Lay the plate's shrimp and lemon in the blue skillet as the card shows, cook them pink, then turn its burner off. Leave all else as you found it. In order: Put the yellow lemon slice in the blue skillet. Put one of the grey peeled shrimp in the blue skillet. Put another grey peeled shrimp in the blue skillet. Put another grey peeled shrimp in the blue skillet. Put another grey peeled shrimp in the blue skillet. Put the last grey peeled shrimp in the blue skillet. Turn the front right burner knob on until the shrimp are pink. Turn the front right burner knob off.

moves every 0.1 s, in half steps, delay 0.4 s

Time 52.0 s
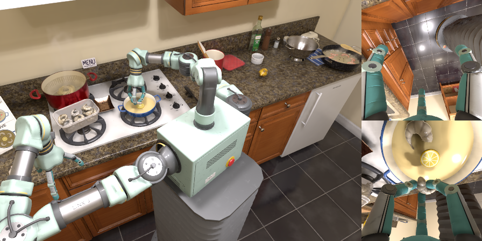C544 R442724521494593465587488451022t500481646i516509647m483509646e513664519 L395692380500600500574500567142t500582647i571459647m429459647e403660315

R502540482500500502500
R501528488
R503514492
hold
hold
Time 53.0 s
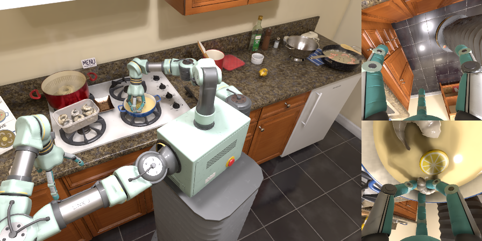C544 R441735516493593465587488451022t500481646i516509646m483509646e513671519 L395692380500600500574500567142t500582647i571459647m429459647e403660315

hold
hold
R505484505i501501500m499501500
R506458515i501501500
R523434527
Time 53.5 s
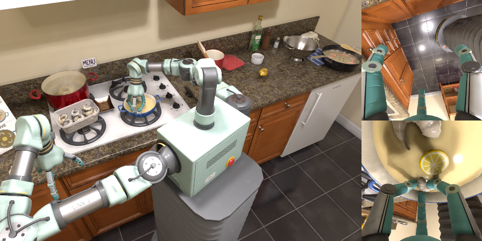C544 R441735516493593465587488451025t500479646i518510647m482510646e513671519 L395692380500600500574500567142t500582647i571459647m429459647e403660315

R551422541502500500500
R589430547
R617448549504500498500
R633470546508500497500
R640486541510500497500
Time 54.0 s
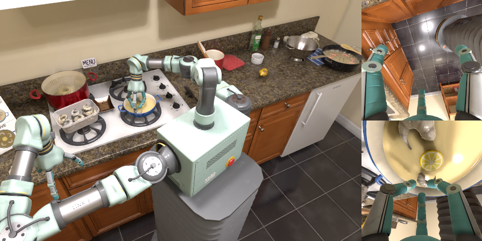C544 R442729519493593465587488451028t500478646i519511647m481511647e514668519 L395692380500600500574500567142t500582647i571459647m429459647e403660315

R640492539512500497500
R643496538510500497500
R643496538512500497500
R643498538510500497500
R642498540512500497500
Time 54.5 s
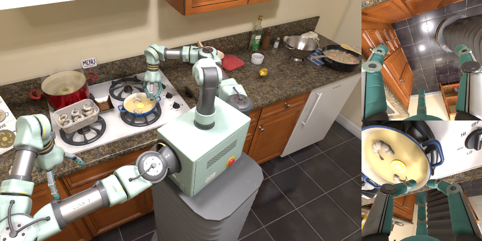C544 R466721529494595470586490451028t500478646i519511647m481511647e536660528 L395692380500600500574500567142t500582647i571459647m429459647e403660315

R642498540513500495500
R642498540513500495500
R641498537513502495500
R641498537512502497500
R641498537512500497500
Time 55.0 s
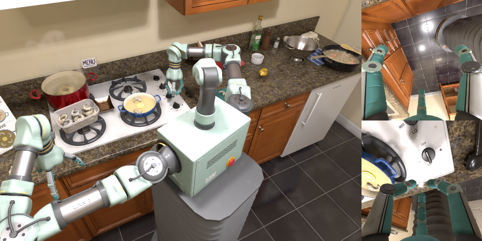C544 R496721537495598479586493450028t500478646i519511647m481511647e564658531 L395692380500600500574500567142t500582647i571459647m429459647e403660315

R641498537512500497500
R641496537512500497500
R641498537513500495500
R641498537513500495500
R640502539513500495500
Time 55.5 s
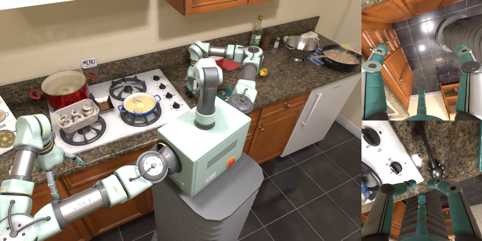C544 R525721545497599487586496449028t500478646i519511647m481511647e589658526 L395692380500600500574500567142t500582647i571459647m429459647e403660315

R640508539510502497500
R637520537508502497500
R629538534
R609554529504500498500
R582568522
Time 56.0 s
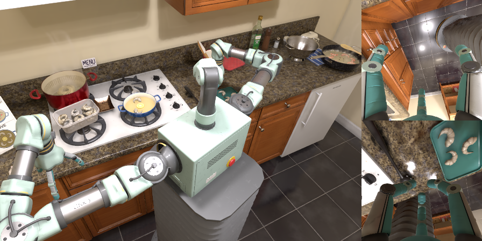C544 R554721553499600496586499448028t500478646i519511647m481511647e610661515 L395692380500600500574500567142t500582647i571459647m429459647e403660315

R553568514
R528556505
R512538499
R504520498
hold
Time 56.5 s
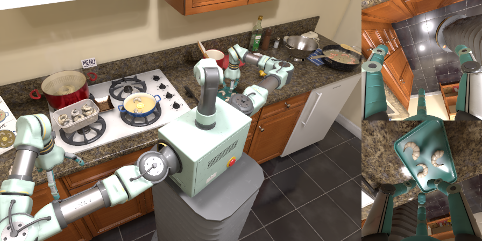C544 R577731560500600499585500448028t500478646i519511647m481511647e622666506 L395692380500600500574500567142t500582647i571459647m429459647e403660315

hold
hold
hold
hold
R498496498
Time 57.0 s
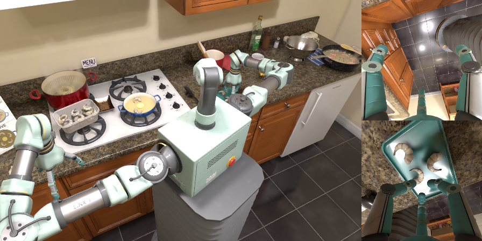C544 R580738560500600500585500448028t500478646i519511647m481511647e622667506 L395692380500600500574500567142t500582647i571459647m429459647e403660315

R496496498
hold
hold
hold
R500516496t500498500i501501500m498501500
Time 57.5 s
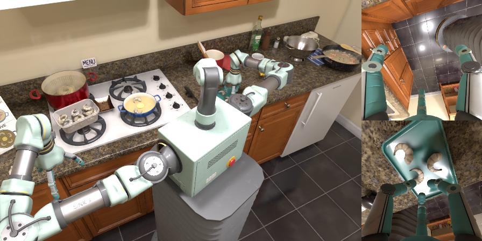C544 R580738560500600500585500448028t500478646i519511647m481511647e622667506 L395692380500600500574500567142t500582647i571459647m429459647e403660315

R500534496502502500500t500497500i502502500
R500548496m498501500
R500548498500504500500
R500540498i501500500
R502532496
